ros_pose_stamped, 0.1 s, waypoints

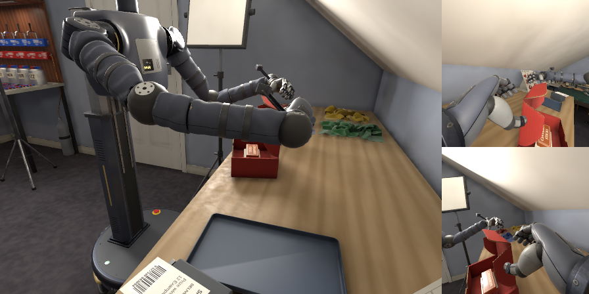R 613 -92 985, -47 73 -49, 54 68 49, 56, tips 15 11 124, 21 82 125, 4 83 125, -13 83 122, -27 85 109. L 547 206 984, -9 -88 -47, -77 37 -53, 56, tips 15 -11 125, 21 -82 125, 4 -82 125, -13 -83 122, -28 -85 109. Base. Camera 684 -795 1177, -32 87 -39, 94 35 0
right_pose: {position: {x: 0.6128, y: -0.0922, z: 0.9853}, orientation: {x: -0.172, y: -0.847, z: -0.360, w: 0.352}}
right_gripper: {position: 0.0562}
right_thumb: {thumb_x: 0.0152, thumb_y: 0.0113, thumb_z: 0.1243}
right_index: {index_x: 0.0209, index_y: 0.0824, index_z: 0.1255}
right_middle: {middle_x: 0.0041, middle_y: 0.0826, middle_z: 0.1253}
right_ring: {ring_x: -0.0126, ring_y: 0.0828, ring_z: 0.1215}
right_little: {little_x: -0.0273, little_y: 0.0849, little_z: 0.1090}
left_pose: {position: {x: 0.5471, y: 0.2064, z: 0.9843}, orientation: {x: 0.344, y: -0.787, z: 0.446, w: 0.254}}
left_gripper: {position: 0.0559}
left_thumb: {thumb_x: 0.0151, thumb_y: -0.0113, thumb_z: 0.1248}
left_index: {index_x: 0.0209, index_y: -0.0824, index_z: 0.1254}
left_middle: {middle_x: 0.0041, middle_y: -0.0819, middle_z: 0.1251}
left_ring: {ring_x: -0.0126, ring_y: -0.0831, ring_z: 0.1218}
left_little: {little_x: -0.0275, little_y: -0.0853, little_z: 0.1091}
base: {forward: 0.0000, left: 0.0000, turn_left: 0.000}

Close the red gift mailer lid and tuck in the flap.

right_pose: {position: {x: 0.6155, y: -0.0821, z: 0.9876}, orientation: {x: -0.141, y: -0.843, z: -0.385, w: 0.348}}
right_gripper: {position: 0.0565}
right_thumb: {thumb_x: 0.0153, thumb_y: 0.0111, thumb_z: 0.1244}
right_index: {index_x: 0.0208, index_y: 0.0826, index_z: 0.1255}
right_middle: {middle_x: 0.0042, middle_y: 0.0828, middle_z: 0.1252}
right_ring: {ring_x: -0.0126, ring_y: 0.0834, ring_z: 0.1213}
left_pose: {position: {x: 0.5475, y: 0.2049, z: 0.9847}, orientation: {x: 0.336, y: -0.786, z: 0.454, w: 0.251}}
left_thumb: {thumb_x: 0.0152, thumb_y: -0.0114, thumb_z: 0.1248}
left_index: {index_x: 0.0209, index_y: -0.0827, index_z: 0.1254}
left_middle: {middle_x: 0.0041, middle_y: -0.0821, middle_z: 0.1252}
left_ring: {ring_x: -0.0125, ring_y: -0.0833, ring_z: 0.1218}
left_little: {little_x: -0.0275, little_y: -0.0843, little_z: 0.1091}
base: {forward: -0.0005, left: 0.0000, turn_left: 0.000}
